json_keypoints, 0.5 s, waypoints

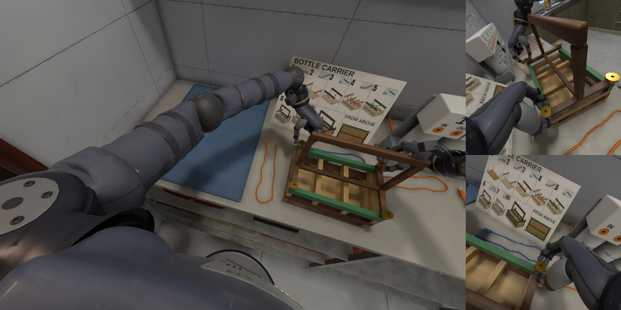R 612 -296 138, -2 28 -96, 100 7 0, 21, tips 14 28 124, 24 65 125, 6 62 126, -10 41 57, -22 41 51. L 594 -30 140, -27 0 -96, -4 100 1, 22, tips 15 -27 124, 24 -64 126, 6 -64 125, -10 -41 56, -22 -41 51. Base. Head 25 55. Camera 116 29 643, 52 24 -82, 42 -91 0
{"right": {"points": [614.3, -329.6, 253.3, 592.1, -297.8, 138.0, 632.7, -294.9, 138.1], "thumb": [13.8, 27.9, 124.2], "index": [23.7, 64.7, 125.3], "middle": [6.2, 62.5, 125.6], "ring": [-9.8, 41.3, 56.6], "little": [-22.0, 41.0, 51.4]}, "left": {"points": [626.3, -29.5, 255.2, 593.5, -9.3, 139.6, 595.0, -50.8, 139.4], "thumb": [15.2, -27.4, 124.5], "index": [24.4, -63.9, 125.6], "middle": [5.6, -64.0, 125.0], "ring": [-10.0, -41.0, 56.4], "little": [-21.7, -41.4, 50.9]}, "base": [0.0, 0.0, 0.000], "head": [0.429, 0.961]}

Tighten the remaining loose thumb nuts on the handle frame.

{"right": {"points": [634.1, -321.2, 253.8, 593.5, -311.3, 138.5, 633.2, -279.3, 138.5], "thumb": [14.8, 23.9, 124.2], "index": [23.7, 68.7, 125.3], "middle": [6.2, 70.7, 125.6], "ring": [-9.8, 40.2, 60.8], "little": [-20.9, 39.7, 57.1]}, "left": {"points": [619.5, -9.6, 255.2, 578.9, -8.3, 139.5, 608.8, -48.6, 139.5], "thumb": [15.2, -23.4, 124.5], "index": [23.4, -69.8, 125.6], "middle": [5.6, -69.1, 124.9], "ring": [-10.0, -39.7, 64.1], "little": [-20.7, -39.3, 57.6]}, "head": [0.431, 0.959]}
